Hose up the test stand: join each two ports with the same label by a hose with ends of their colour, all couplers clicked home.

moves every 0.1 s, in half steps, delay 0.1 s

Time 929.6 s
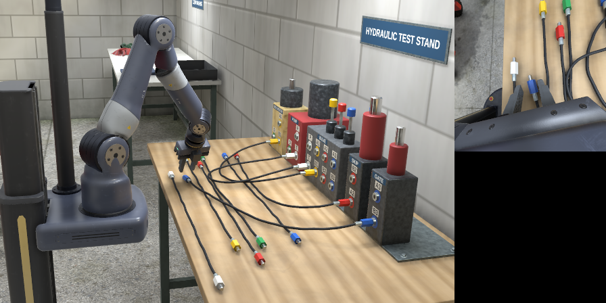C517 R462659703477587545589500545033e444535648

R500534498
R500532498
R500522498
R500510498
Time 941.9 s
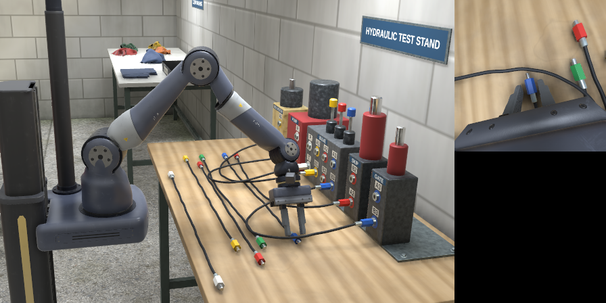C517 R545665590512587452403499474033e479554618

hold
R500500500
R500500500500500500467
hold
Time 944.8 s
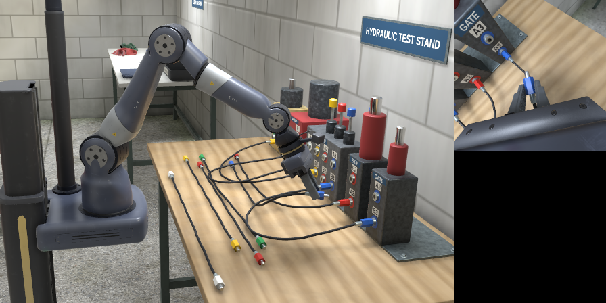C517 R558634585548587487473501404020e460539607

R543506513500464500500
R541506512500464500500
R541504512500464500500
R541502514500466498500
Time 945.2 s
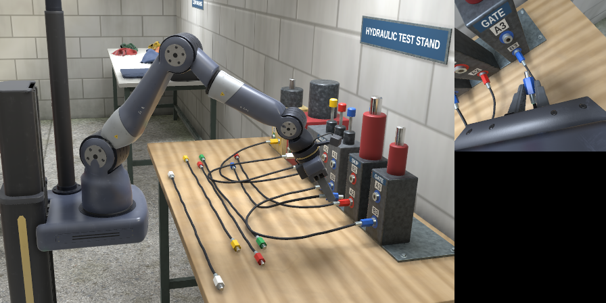C517 R568635587550587500500501400020e467544604

R539502514500468498500
R533502511498478500500
R527500509498490500500
R519498508500496500500
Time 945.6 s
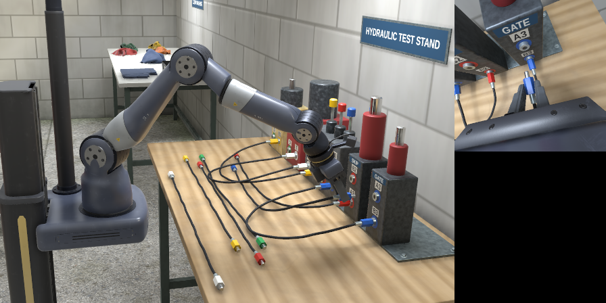C517 R577636590549587511522500402020e474551602

R514498503
R508498501
hold
hold
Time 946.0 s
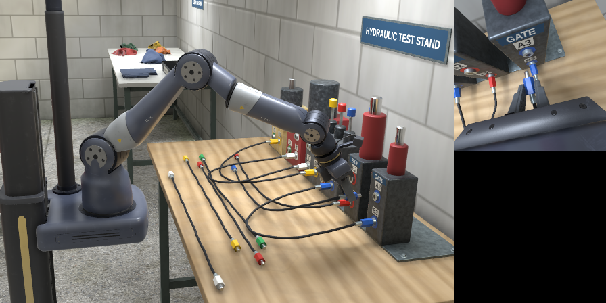C517 R580636591549587512523500403020e476553602

R498498500
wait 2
R505498494
R513500491
R519500490
R523498492498500500500
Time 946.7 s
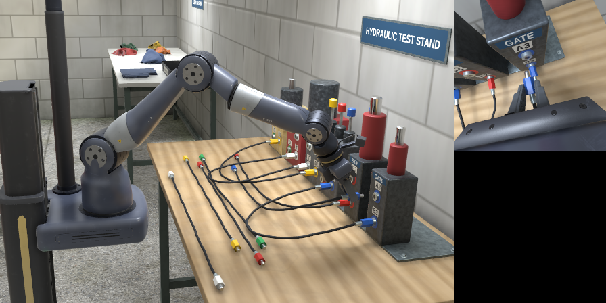C517 R582636590549587512523500403020e478555601

R520498498
R518498502
R520498504
R522498504
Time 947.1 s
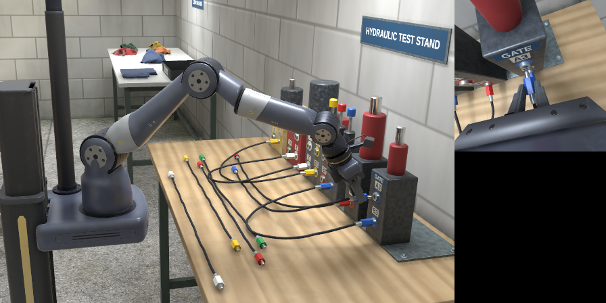C517 R587636589548587511523500403020e481559601

R523498506
R525498507
R535496510500500496500
R537496510
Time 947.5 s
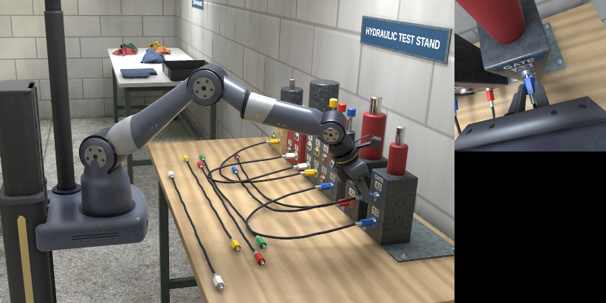C517 R591636590547587511523500403020e485564601

R539496510501500492500
R531496507
hold
R527496507
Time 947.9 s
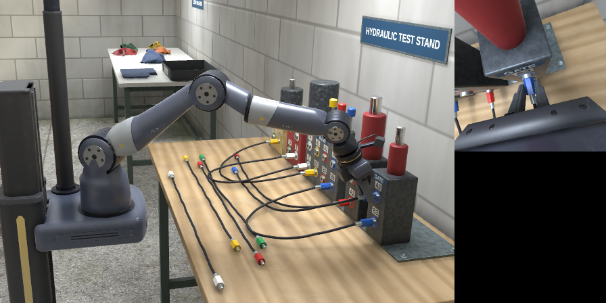C517 R593636590546588512524500403020e487567601

R510498503501500492500
R494498499501500494500
R490498499
hold
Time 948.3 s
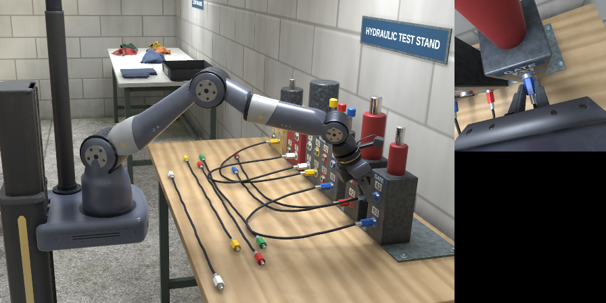C517 R593636590548587512524500403020e485565601

hold
R496498502500500500516
hold
R494490499
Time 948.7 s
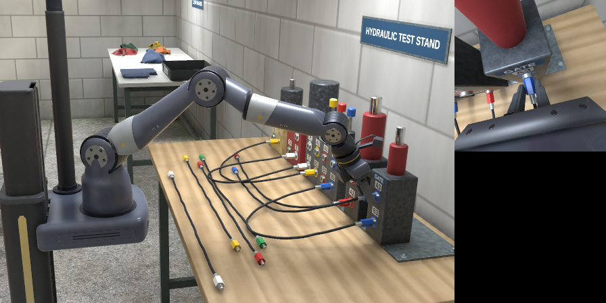C517 R593637591548587512524500403026e485564601

R490480497
R478468496
R465460492500502500500
R451462485500510500500
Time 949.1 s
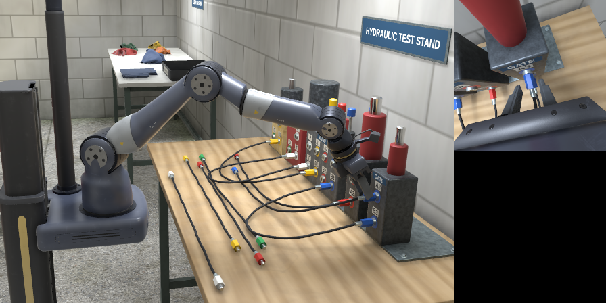C517 R589632590548587512524500403036e482561601

R444474480500520500500
R440486480500528500500
R438496477500532500500
R436502475500536500500
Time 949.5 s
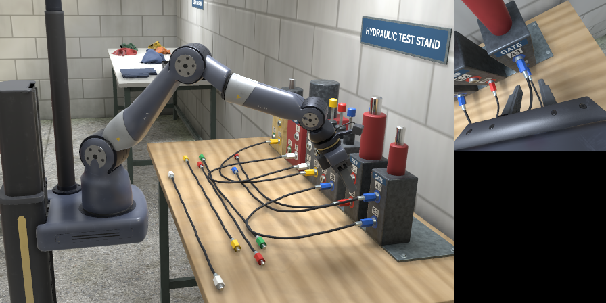C517 R577627585550587503507500400036e473550602

R438508475500536500500
R440510476500536500500
R438512475500536500500
R438514475500534502500
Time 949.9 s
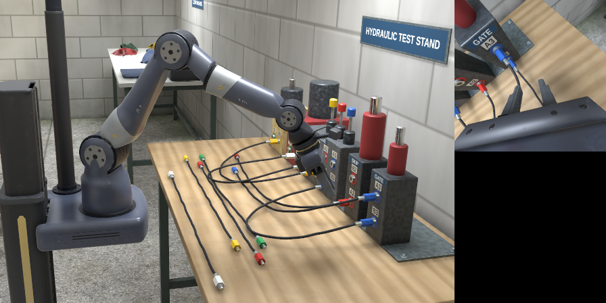C517 R564629580549587490479500402036e463541604

R438514475500536502500
R440516474500536500500
R440518474500536500500
R440520476500536500500
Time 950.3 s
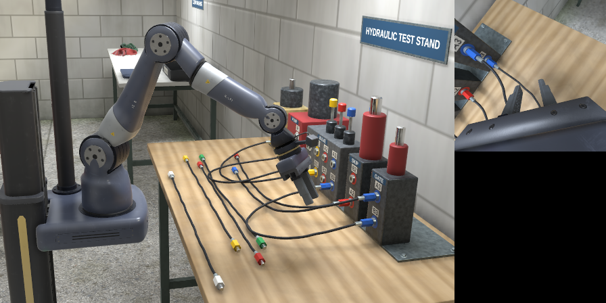C517 R550633574544587477454500411036e457537606

R440520476500536500500
R440522476500536500500
R440524476500538500500
R440528476500538500500
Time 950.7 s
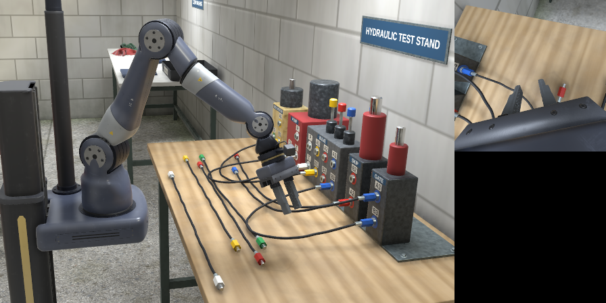C517 R537638569536586465431500428036e453535606

R442530476500536500500
R444534478500536500500
R450538481502536500500
R455544483500536502500
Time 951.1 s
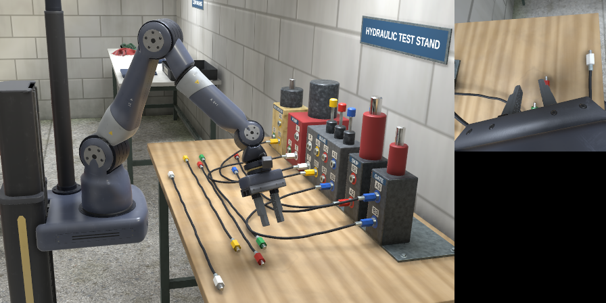C517 R525645564526586457414500449036e453535606

R463544486500536500500
R475540491500532500500
R484532494500524500500
R492520497500514500500
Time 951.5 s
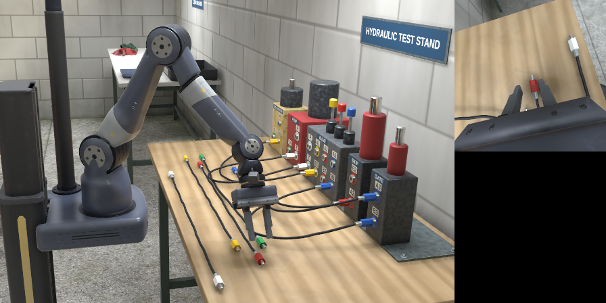C517 R518654561514586452404500472036e458538604

R496510500
hold
hold
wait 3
R502500500
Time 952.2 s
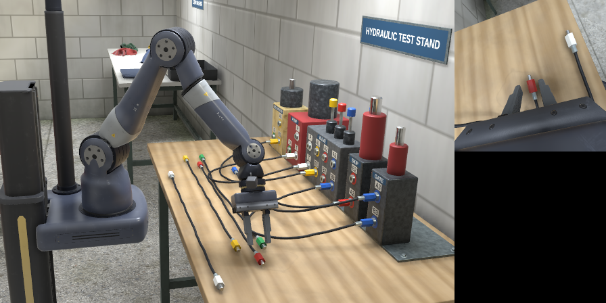C517 R518657561512586451403500476036e461540604

hold
hold
hold
R498508500500500500497
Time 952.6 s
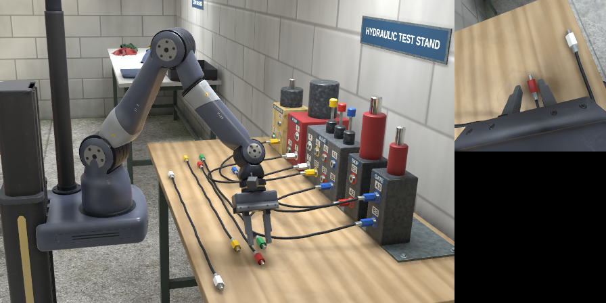C517 R518657561512586451403500476036e461540603

R498520500
R500530500
R500536500
R500534500
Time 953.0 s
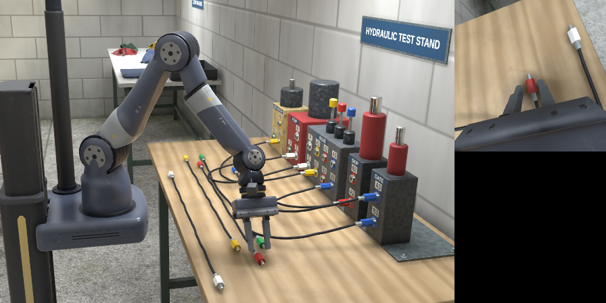C517 R518662561512586451403500476033e464542603

R498530500
R498522500
R500512500
hold
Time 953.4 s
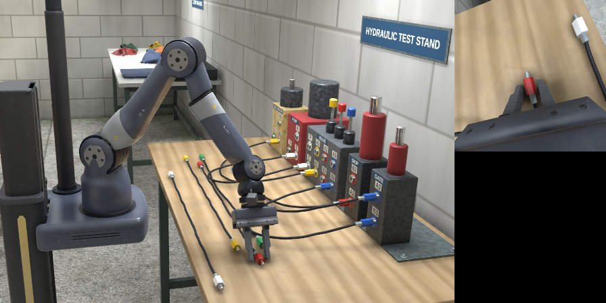C517 R518668561512586451403500476033e468546601

hold
R498500500500500500467
hold
R498502500
hold
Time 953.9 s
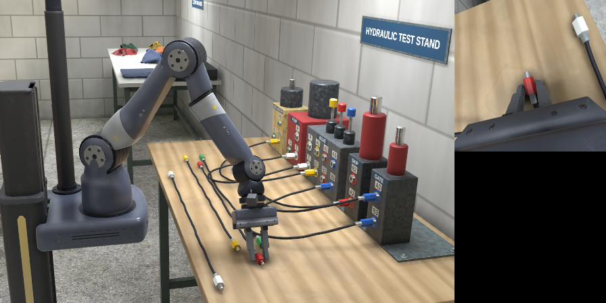C517 R518668561512586451403500476022e468546601

hold
hold
R500492500
R502480500
R504458500500494500500
